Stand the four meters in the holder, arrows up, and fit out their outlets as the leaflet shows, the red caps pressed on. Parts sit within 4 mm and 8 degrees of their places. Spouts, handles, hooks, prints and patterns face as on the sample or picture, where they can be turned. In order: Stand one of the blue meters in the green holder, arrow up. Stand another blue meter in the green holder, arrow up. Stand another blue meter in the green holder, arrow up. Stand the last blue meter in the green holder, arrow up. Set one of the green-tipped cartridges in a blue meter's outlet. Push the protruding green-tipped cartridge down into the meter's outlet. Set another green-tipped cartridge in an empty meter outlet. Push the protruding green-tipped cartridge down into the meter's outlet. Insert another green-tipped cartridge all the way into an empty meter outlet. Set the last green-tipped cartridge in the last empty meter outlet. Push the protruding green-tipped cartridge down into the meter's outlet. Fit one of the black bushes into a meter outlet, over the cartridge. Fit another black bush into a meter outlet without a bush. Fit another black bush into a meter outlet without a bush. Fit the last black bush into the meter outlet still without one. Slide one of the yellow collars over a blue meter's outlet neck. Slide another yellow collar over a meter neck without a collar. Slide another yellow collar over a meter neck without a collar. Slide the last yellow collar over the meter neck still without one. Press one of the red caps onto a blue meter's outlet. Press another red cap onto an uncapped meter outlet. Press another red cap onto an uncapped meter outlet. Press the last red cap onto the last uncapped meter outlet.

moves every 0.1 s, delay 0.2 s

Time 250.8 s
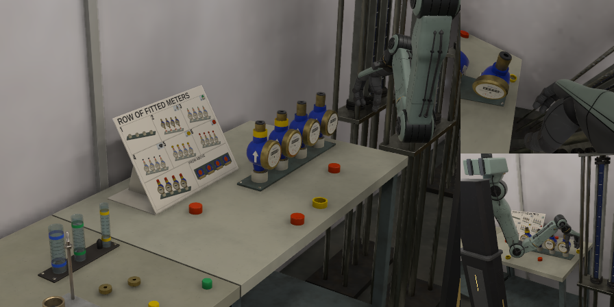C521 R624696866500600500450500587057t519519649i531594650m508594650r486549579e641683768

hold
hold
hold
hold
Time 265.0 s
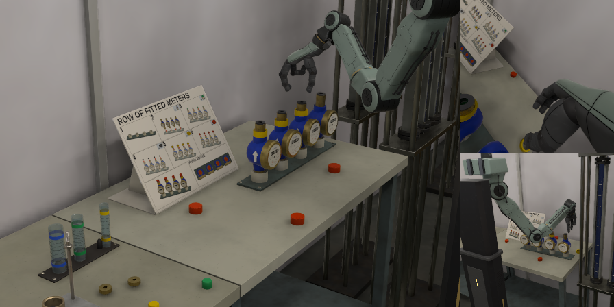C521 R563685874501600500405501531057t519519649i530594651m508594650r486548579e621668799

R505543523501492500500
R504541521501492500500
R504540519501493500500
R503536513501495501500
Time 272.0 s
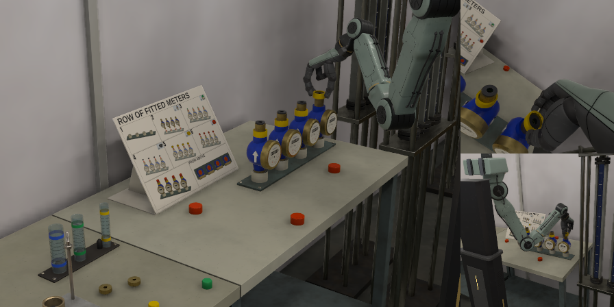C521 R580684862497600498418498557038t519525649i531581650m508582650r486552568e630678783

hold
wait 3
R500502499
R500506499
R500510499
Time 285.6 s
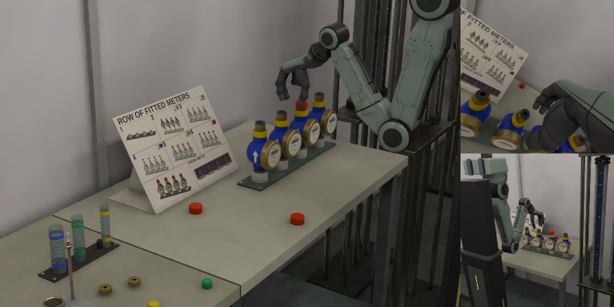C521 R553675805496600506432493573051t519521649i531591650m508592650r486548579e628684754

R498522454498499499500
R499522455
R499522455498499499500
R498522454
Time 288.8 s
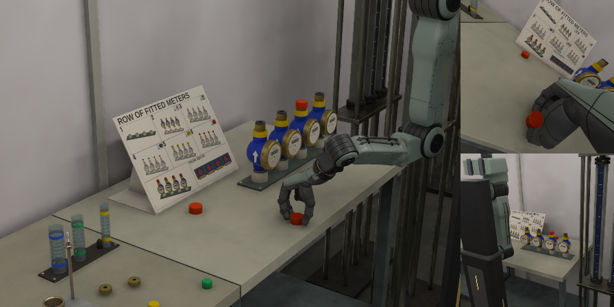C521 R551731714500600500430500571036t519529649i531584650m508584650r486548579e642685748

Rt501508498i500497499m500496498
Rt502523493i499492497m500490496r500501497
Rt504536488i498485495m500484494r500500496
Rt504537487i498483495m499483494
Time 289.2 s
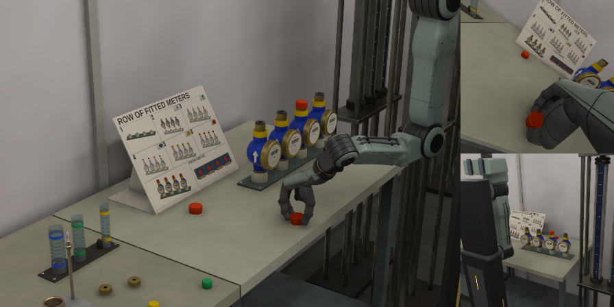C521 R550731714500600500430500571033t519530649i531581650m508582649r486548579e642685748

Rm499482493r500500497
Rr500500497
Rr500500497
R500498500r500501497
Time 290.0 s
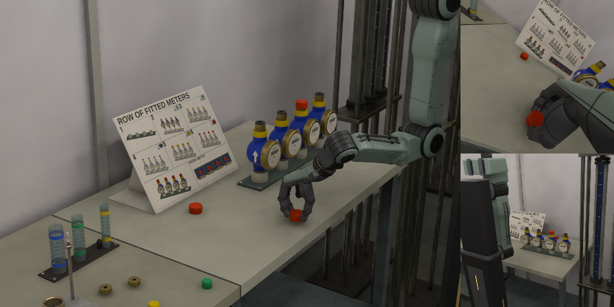C521 R550727715500600500429500571030t519532648i531581650m508582649r486550571e642685748

R489468533500499500500
R488468536r500501499
R488468536501499500500
R487468536501498501500
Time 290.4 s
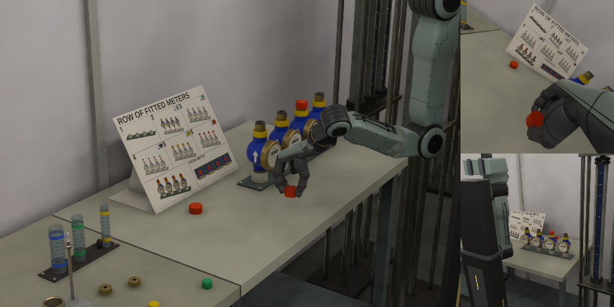C521 R546713727500600500428500570030t519532648i531581650m508582649r486550568e642685747

R487469536
R488469537502499500500
R488469537502499500500
R488470537501499501500
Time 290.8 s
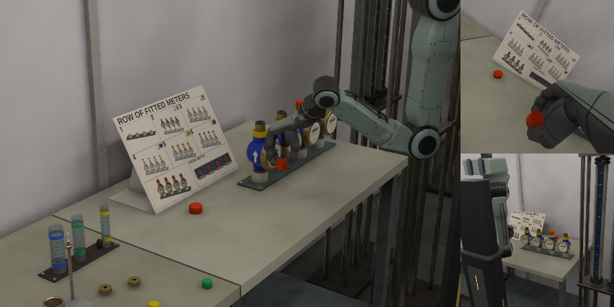C521 R540699743499600500427500568030t519532648i531581650m508582649r486551567e639685746

R487470537501498501500
R487470537501498501500
R487473539501497500500
R486476541501496500500
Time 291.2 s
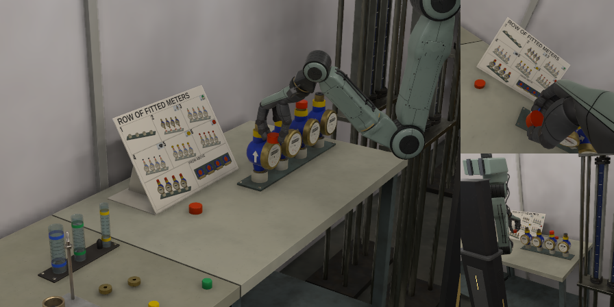C521 R535685760498600501425499566030t519532648i531581650m508582649r486551567e628684746

R486481542500495500500
R487488540500494500500
R491501529500496501500
R495510516501498501500
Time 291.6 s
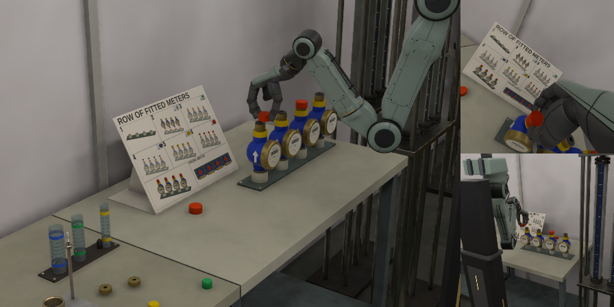C521 R529676778499600500420499560030t519532648i531581650m508582649r486551567e615682751

R498509506
hold
hold
hold
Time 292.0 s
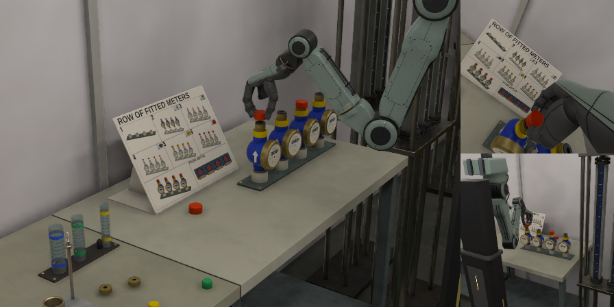C521 R526678785498600501418498558030t519532648i531581650m508582649r486551567e614681754

hold
hold
hold
R500504499
R500508499
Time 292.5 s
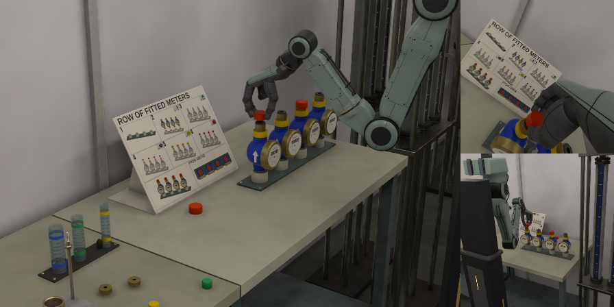C521 R526678785498600501418498558030t519532648i531581650m508582649r486551567e614681754

R501508499
R500506499
R500506500
R500507500
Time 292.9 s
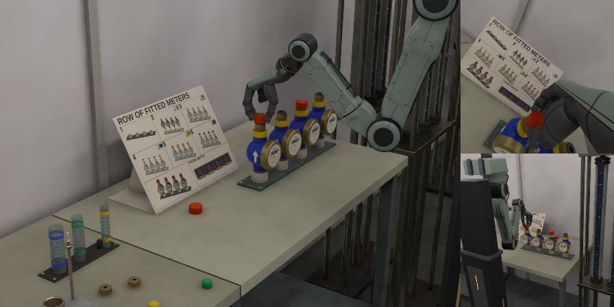C521 R527681784498600501418498558030t519532648i531581650m508582649r486551567e616682753

R500507500
R500507500
R500507500
R500507500i497482494m500483494
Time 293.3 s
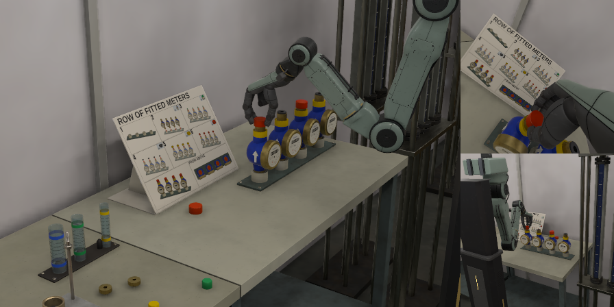C521 R526684784498600501418498558030t519532648i531581650m508582649r486551567e618682753

R501507500
R500509500
hold
Ri498483495
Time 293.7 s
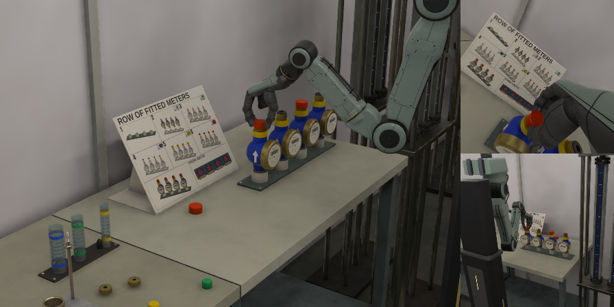C521 R527686784498600501418497558030t519532648i531581649m508582649r486551567e620683752

R500508500
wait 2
R500505500
R500502500
R500500500
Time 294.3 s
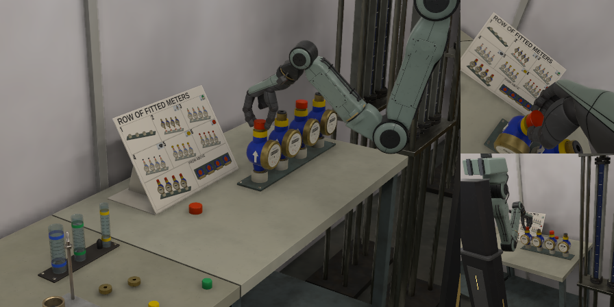C521 R527686784497600501419497558030t519532648i531581649m508582649r486551567e620683752

R500498500
hold
hold
Rt503528491i498487496m499486495
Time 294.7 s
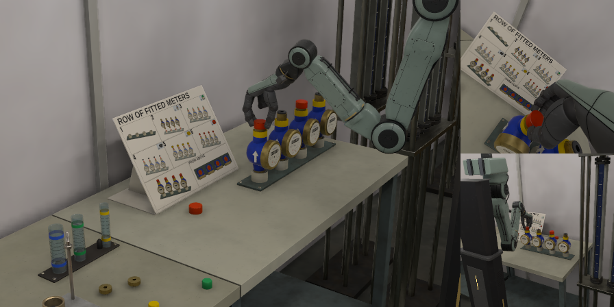C521 R527685784498600501418498558030t519532648i531581649m508582650r486551567e619683752

R500499500t501510498i499496499m500495499
Rt500499500i500501500m500501500
hold
R500500500i500501500m500501500
Rt500500499
Rt500498500i500503500m500503500
Rt500492500i500507500m500507500r500499503
Ri499507500m500507499r500498507
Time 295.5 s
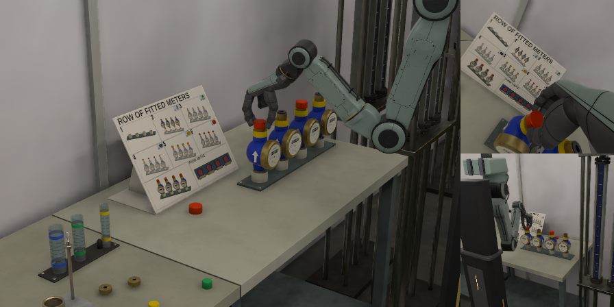C521 R526685784498600501418498558035t519529648i532583650m508584650r486551567e619683752

Rt500496500i499503500m500503500r500497508
Rm500499500r500499507
Rr500500505
R500498500m500499500
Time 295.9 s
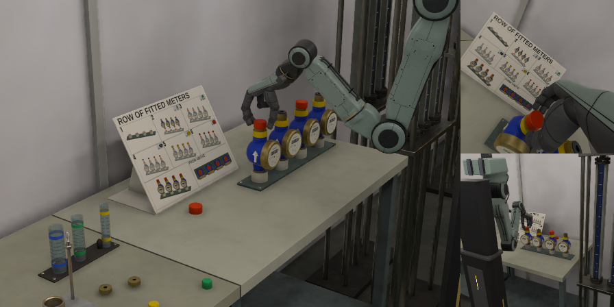C521 R526685784498600501418498558049t519522648i531590650m508591649r486549574e619683752

R500486499r500500502
R498475497t500498500i500502500m500503500
R486479485
R473490472500501499500m500502500
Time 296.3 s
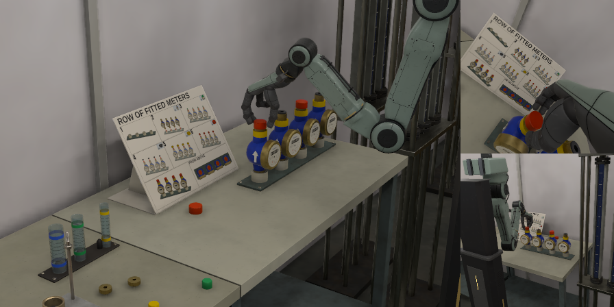C521 R527683784498600501418498558048t519523648i531589650m508589650r486549579e617682753

R467506466
R467519464
R469526465
R470529467499500500500
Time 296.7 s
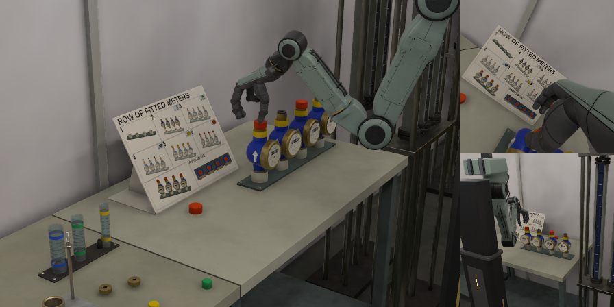C521 R517678774499600501419499559052t519521648i531591650m508592650r486549579e607679751

R470530468
R470531467
R471532467500499501500
R471531467
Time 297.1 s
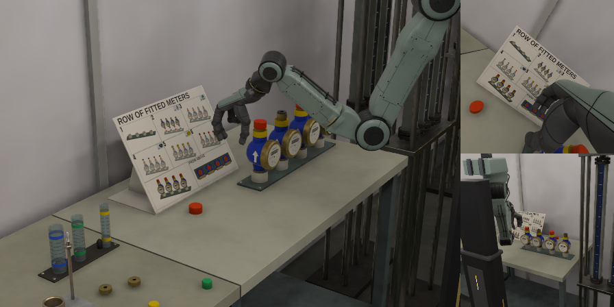C521 R503690759500600501419500559052t519521648i531591650m508592650r486549579e603678746

R471531467499499501500
R471531468
R471533469
R474533471
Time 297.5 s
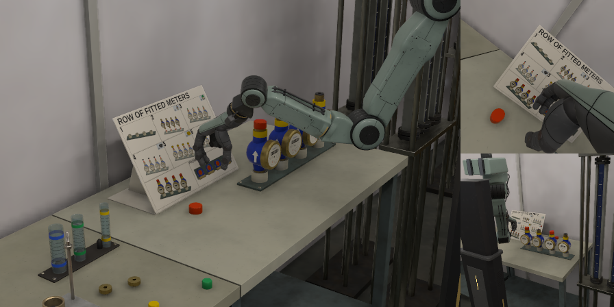C521 R490704743500600501418500558052t519521648i531591650m508592650r486549579e597675740

R483530480
R491525491
R497515498
R500505500
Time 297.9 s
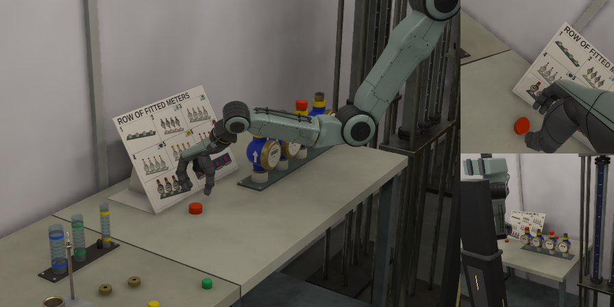C521 R479718731500600501418500558052t519521648i531591650m508592650r486549579e590671735

hold
hold
hold
hold
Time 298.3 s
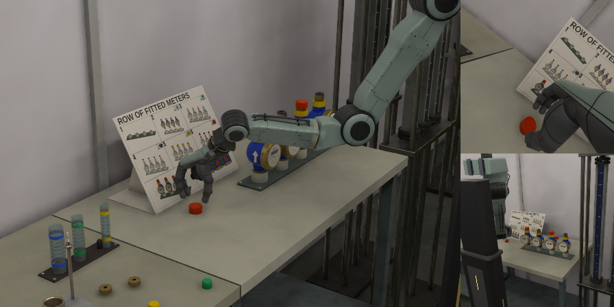C521 R478722730500600500418500558052t519521648i531591650m508592650r486549579e589671735

hold
R501509501
R501519500500500499500t500502500i500499500m500498500
R500521500t500505500i500495500m500495500
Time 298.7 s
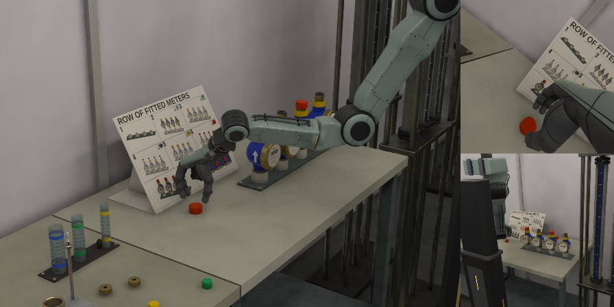C521 R478723730499600500418499558052t519521648i531591650m508592650r486549579e590671735

R500516500
R500509500t500504500i500496500m500495500
Rt500503500i500496500m500495500
Rt500503500i500496500m500495500
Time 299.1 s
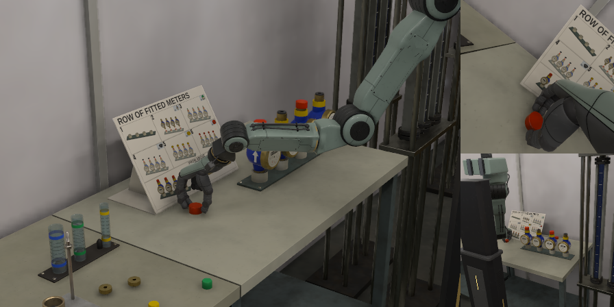C521 R478731731501600500418500558043t519525648i531587650m508587650r486549579e589671735

Rt500503500i500496500m500495500
Rt500503500i500496500m500495500
Rt500499500i500496500m500501500
Ri500496500
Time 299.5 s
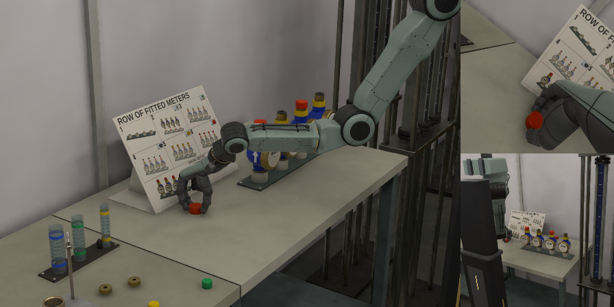C521 R478731730500600500418500558036t519527649i531582650m508582650r486549579e589671735

Rt501507499i500498500m500495499
Rt502522495i499493498m499488497r500500497
Rt502524494i499491497m499488496
Rt502525493i498489496m499488495r500500496
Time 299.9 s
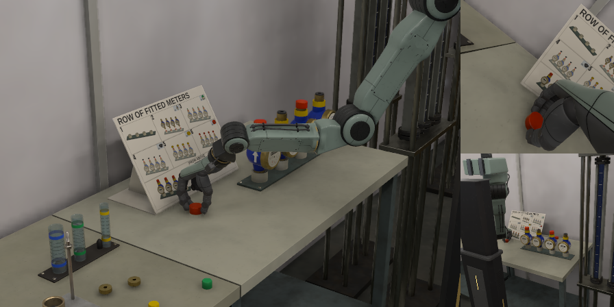C521 R478731730500600500418500558034t519527649i531580650m508581650r486549579e589671735

Rt502526493i498488497m500487495r500500497
R501498501t502527493i498488497m500486495r500500497
R502487502t502528492r500500497
R504475505t502529491i498487496r500501497
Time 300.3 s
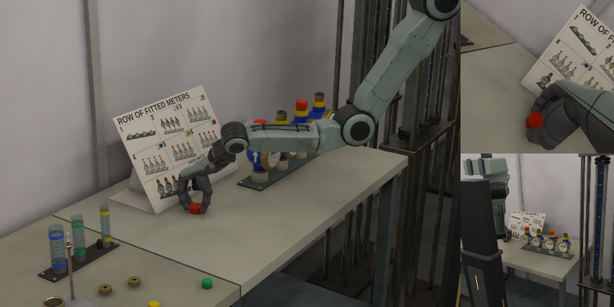C521 R478731730500600500418500558031t520529648i531579650m508580650r486549575e589671735

R511467514m500485494r500501497
R518464523t503533489i498485495m500483493r500501497
R522463528t503536487i498483494m499482492r500501497
R524464531
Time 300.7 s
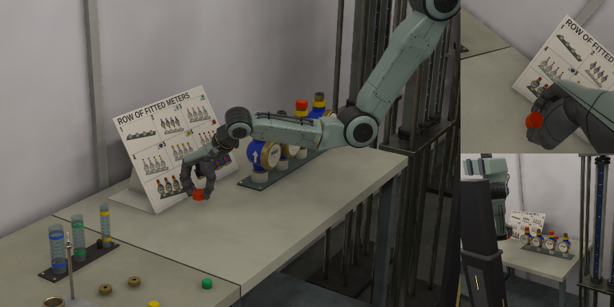C521 R482719735500600500418500558031t520530648i531579650m508580650r486550571e592672737

R524465531r500501498
R524464531501500499500i497484495r500501499
R524464531
R524464531
